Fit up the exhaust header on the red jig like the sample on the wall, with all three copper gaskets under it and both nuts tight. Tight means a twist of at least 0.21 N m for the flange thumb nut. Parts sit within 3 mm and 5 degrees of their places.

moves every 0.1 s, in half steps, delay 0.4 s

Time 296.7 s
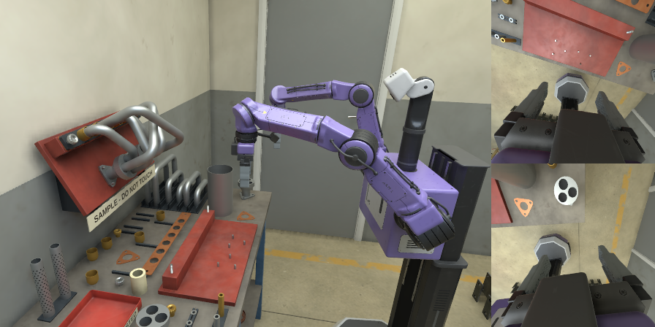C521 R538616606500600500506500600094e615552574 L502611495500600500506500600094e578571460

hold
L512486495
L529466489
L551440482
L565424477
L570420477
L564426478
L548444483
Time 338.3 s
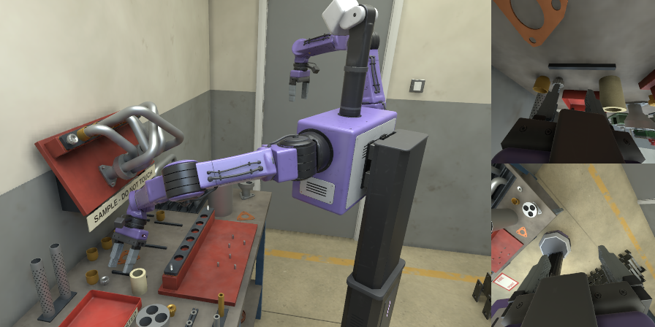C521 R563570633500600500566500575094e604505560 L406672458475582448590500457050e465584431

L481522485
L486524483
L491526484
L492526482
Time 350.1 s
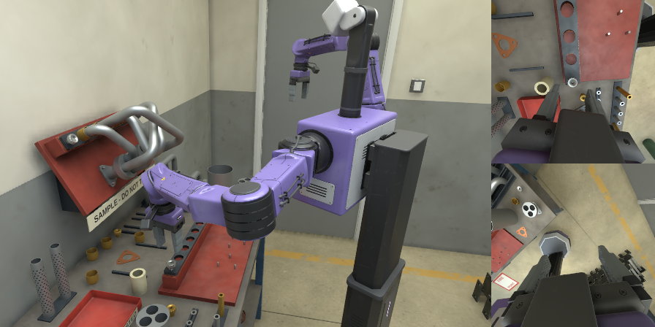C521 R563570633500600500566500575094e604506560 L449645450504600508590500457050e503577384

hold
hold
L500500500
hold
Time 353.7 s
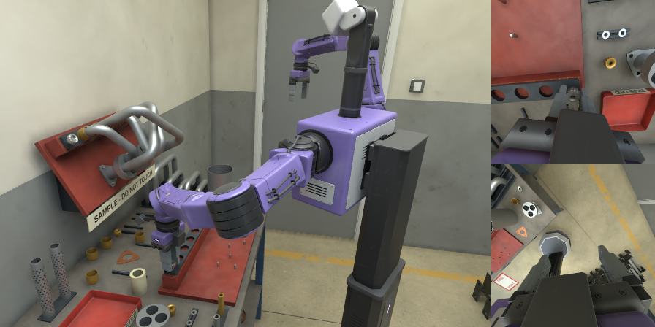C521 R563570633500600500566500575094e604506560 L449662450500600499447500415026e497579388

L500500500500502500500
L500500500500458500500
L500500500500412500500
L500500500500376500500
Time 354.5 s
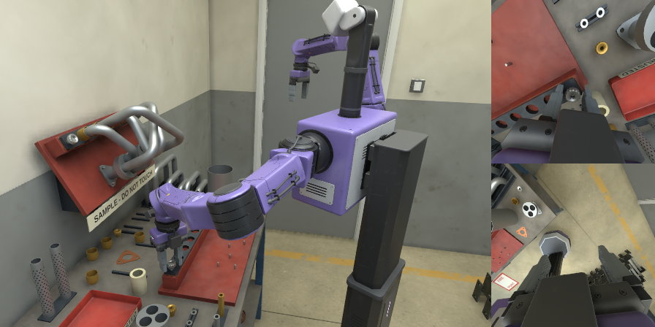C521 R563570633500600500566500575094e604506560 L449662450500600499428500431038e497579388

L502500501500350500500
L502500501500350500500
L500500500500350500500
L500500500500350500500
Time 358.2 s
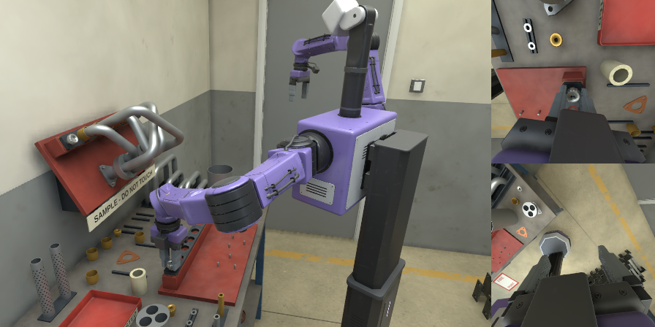C521 R563570633500600500566500575094e604506560 L449662450500600500412500547026e496576388

L500500500500650500500
L500500500500650500500e496496500
L500500500500650500500
L500500500500650500500
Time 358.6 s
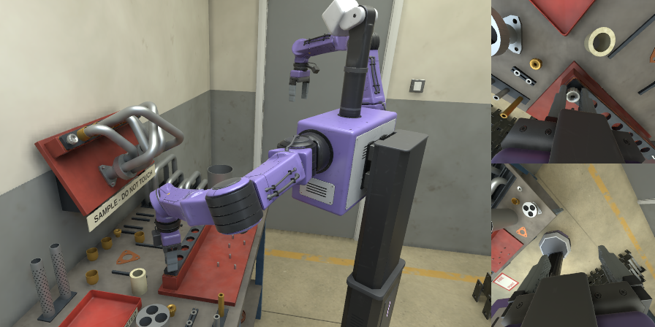C521 R563570633500600500566500575094e604506560 L449662450500600500471500596026e496576388

L500500500500650500500
L500500500500648500500
L500500500500648500500
L500500500500650500500
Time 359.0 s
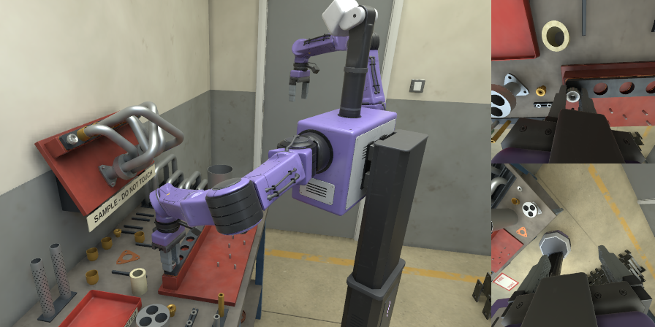C521 R563570633500600500566500575094e604506560 L449662450500600500550500587026e496576388

L500500500500650500500
L500500500500650500500
L500500500500650500500
L500500500500650500500
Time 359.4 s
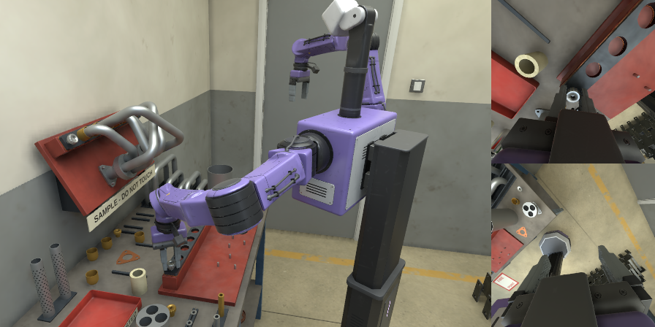C521 R563570633500600500566500575094e604506560 L449662450500600500597500524026e497577388

L500500500500650500500
L500500500500650500500
L500500500500650500500
L500500500500648500500
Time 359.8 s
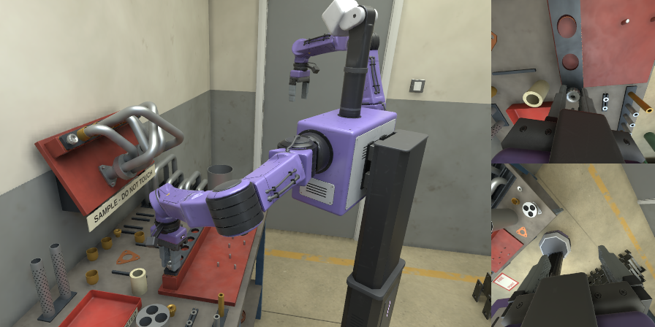C521 R563570633500600500566500575094e604506560 L449662450500600500585500447026e497577388

L500500500500648500500
L500500500500650500500
L500500500499650502500
L500500500499642502500
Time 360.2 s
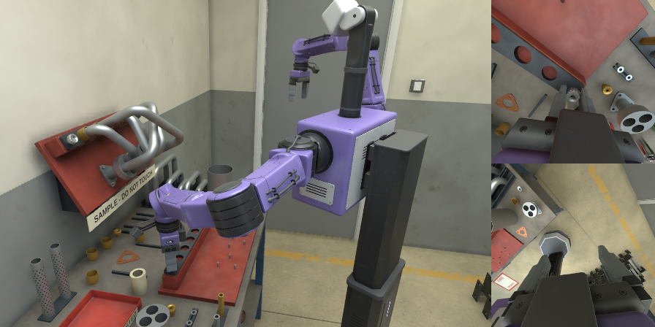C521 R563570633500600500566500575094e604506560 L449662450500600500520500402026e497578388

L500500500500604500500
L500500500500562500500
hold
hold
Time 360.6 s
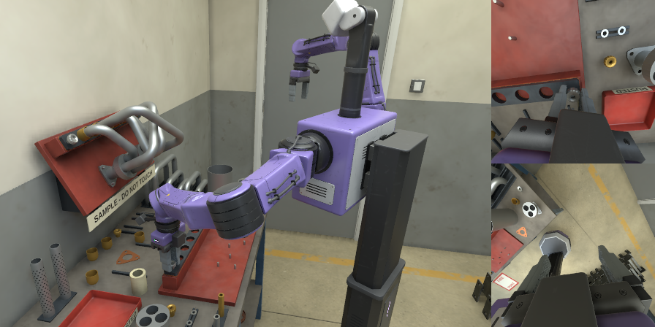C521 R563570633500600500566500575094e604506560 L449662450500600500443500418026e497579388

hold
hold
L500500500500500500515
L500500500500500500512
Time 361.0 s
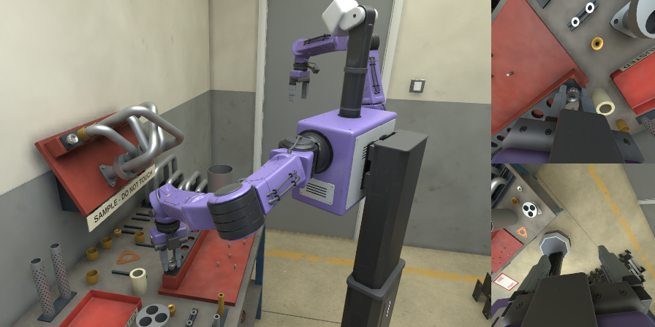C521 R563570633500600500566500575094e604506560 L449662450500600500413500451026e497579388

hold
hold
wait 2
L500500500500492500500
L500500500500454500500
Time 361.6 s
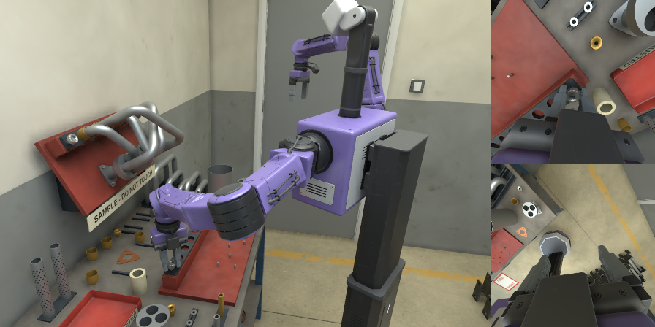C521 R563570633500600500566500575094e604506560 L449662450500600500412500452027e497579388

L500500500500412500500
L500500500500378500500
L500500500500360500500
L500500500500354500500
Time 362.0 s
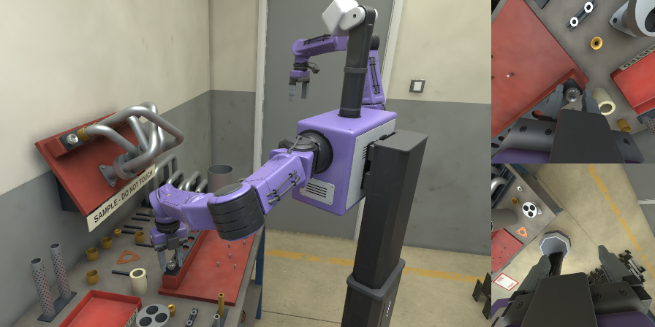C521 R563570633500600500566500575094e604506560 L449662450500600500413500450038e497579388

L500500500498352499500
L500500500498350499500
L500500500500350500500
L500500500500350500500
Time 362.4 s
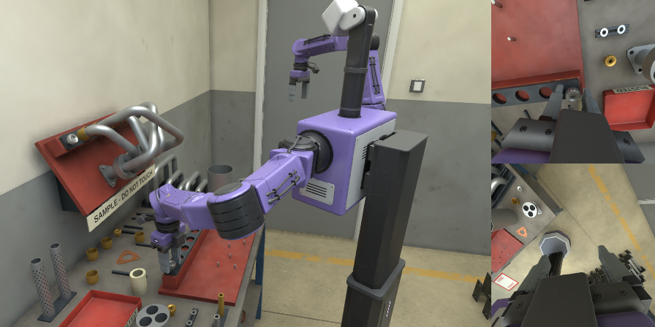C521 R563570633500600500566500575094e604506560 L449662450500600500450500413038e497579388

L500500500500350500500
L500500500500350500500
L502500501500352500500
L502500501500352500500e496488500
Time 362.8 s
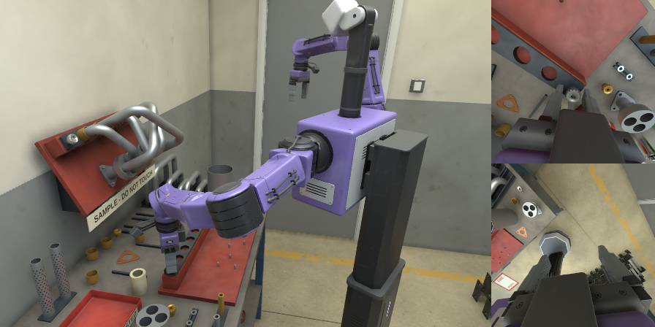C521 R563570633500600500566500575094e604506560 L448662450500600500538500407038e497578388

L502498501500352500500
L500500500500350500500
L500500500500350500500
L500500500500350500500
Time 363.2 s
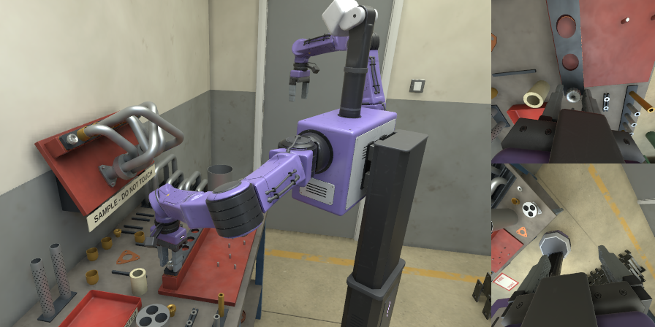C521 R563570633500600500566500575094e604506560 L448662450500600500593500463038e497578388

L500500500501350498500
L500500500501350498500
L500500500500350500500
L500500500500352500500
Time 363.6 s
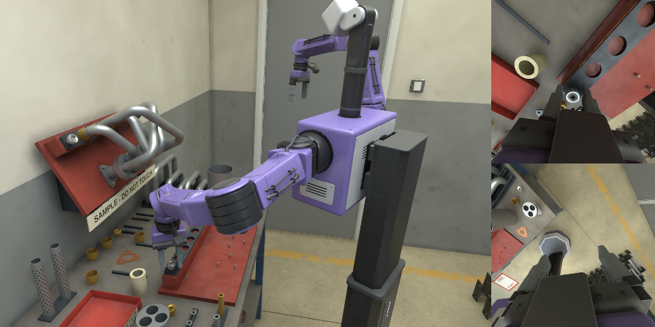C521 R563570633500600500566500575094e604506560 L449662450500600500595500532038e496577388

L500498500500352500500
L500500500500352500500
L500500500500350500500
L500500500500350500500
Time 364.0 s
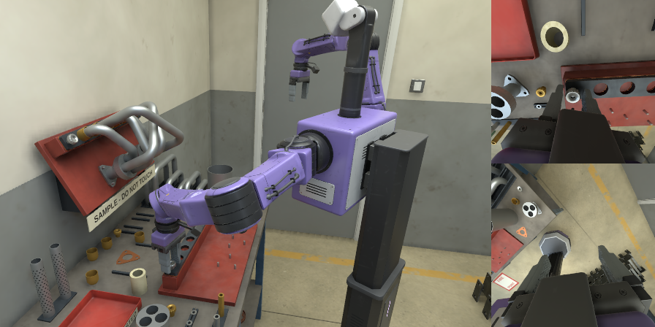C521 R563570633500600500566500575094e604506560 L448662450500600500533500595038e496576388

L500500500500350500500
L500500500500350500500
L500500500500358500500
L500498500500396500500
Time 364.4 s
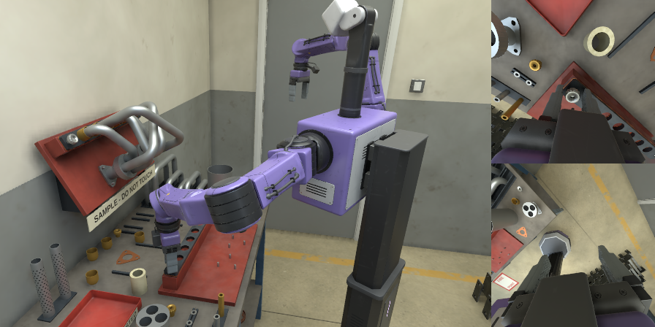C521 R563570633500600500566500575094e604506560 L448662450500600500464500593038e496576388

L500498500500440500500
L500500500500474500500
L502500501500490500476
hold
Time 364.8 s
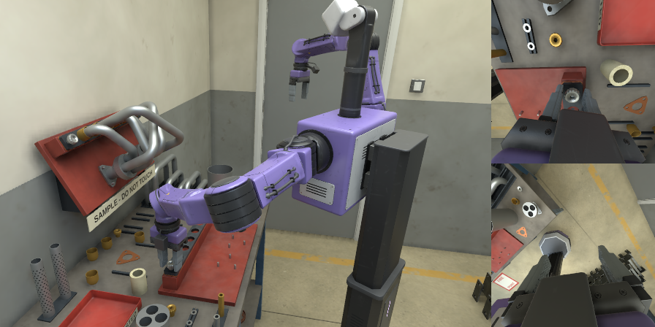C521 R563570633500600500566500575094e604506560 L448662450500600500405500531038e496576388

hold
L500500500
L500500500500508500500
L500500500500546500500
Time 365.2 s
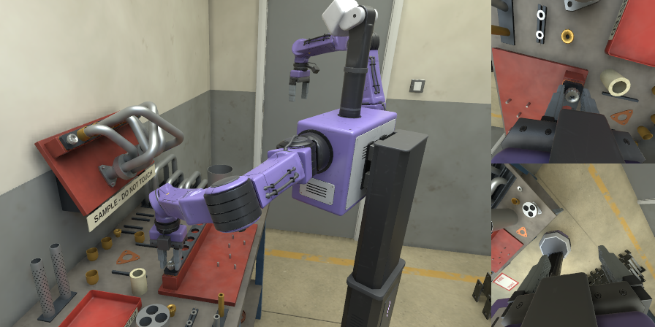C521 R563570633500600500566500575094e604506560 L449662450500600500401500513026e496576389

L500500500500590500500
L500500500502624501500
L500500500502640501500
L500500500500646500500
L500500500500648500500
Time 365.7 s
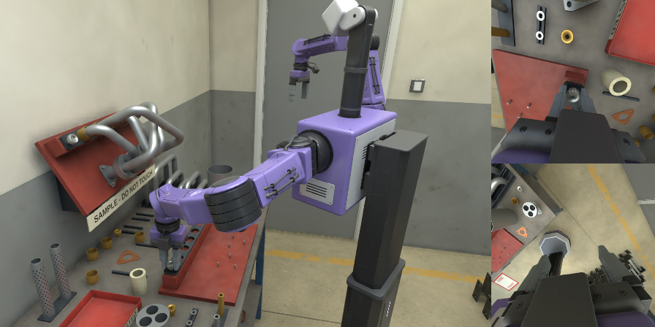C521 R563570633500600500566500575094e604506560 L449662450500600500401500515026e496576388

L500500500500648500500
L500500500500650500500
L500500500500650500500
L500500500500650500500
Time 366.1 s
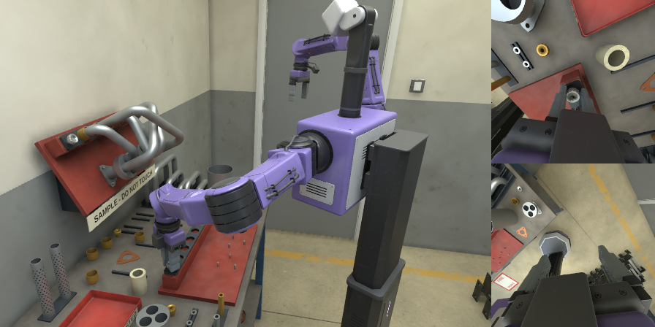C521 R563570633500600500566500575094e604506560 L449662450500600500436500577026e496576388

L500500500500650500500e497498501
L500500500500650500500
L500500500500650500500
L500500500500650500500
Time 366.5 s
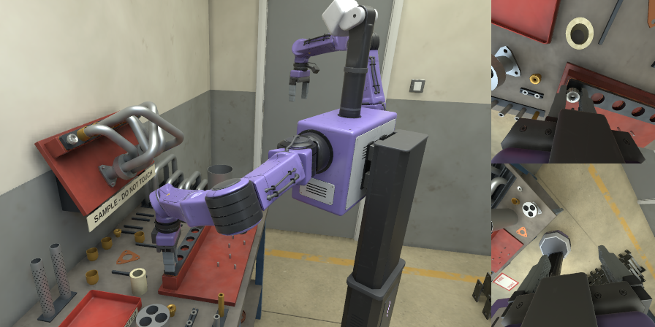C521 R563570633500600500566500575094e604506560 L449662450500600500512500599026e496577388

L500500500500648500500
L500500500500648500500
L500500500500650500500
L500500500500650500500
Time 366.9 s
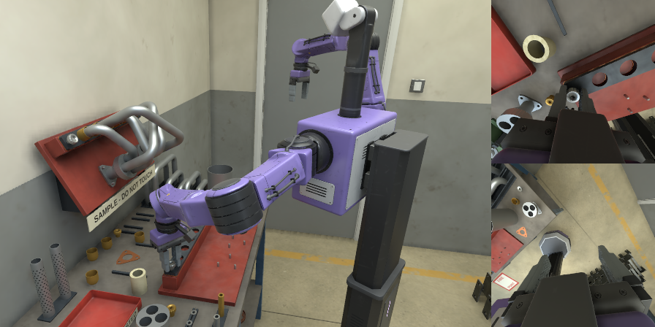C521 R563570633500600500566500575094e604506560 L449663450500600500580500560026e496577388

L500498500500650500500
L500498500500650500500
L500498500500650500500
L500498500500650500500
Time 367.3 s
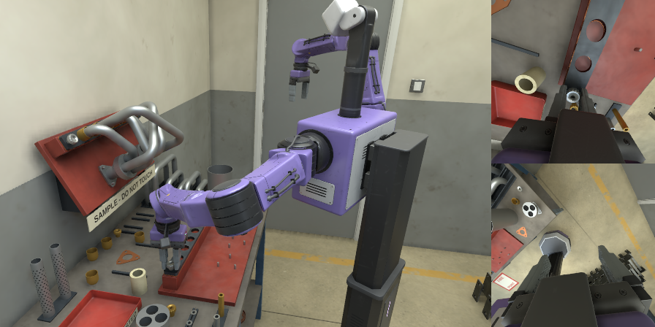C521 R563570633500600500566500575094e604506560 L449663450500600500599500484026e497577388

L500498500500650500500
L500498500500648500500
L500498500500648500500
L500498500500650500500
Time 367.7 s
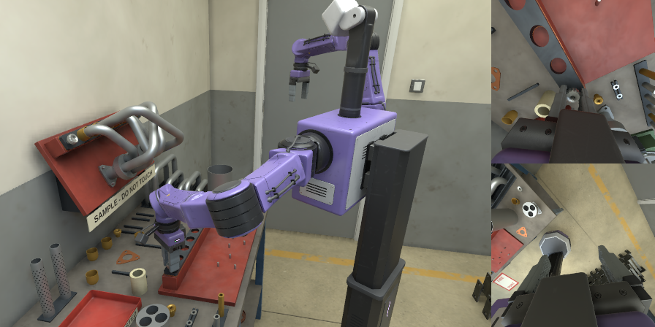C521 R563570633500600500566500575094e604506560 L449663450500600500557500418026e497578388

L500498500500650500500
L500498500500642500500
L500498500500604500500
L500498500499562502500
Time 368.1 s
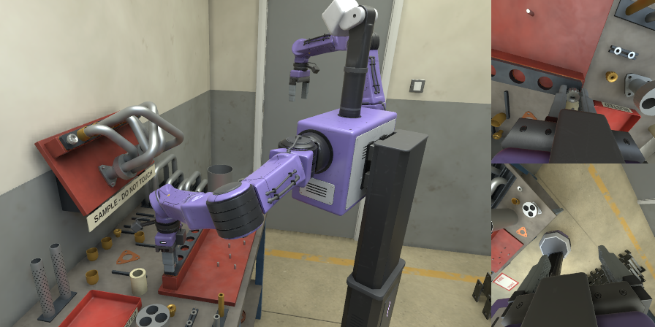C521 R563570633500600500566500575094e604506560 L449663450500600500480500402026e497579388

hold
hold
hold
hold
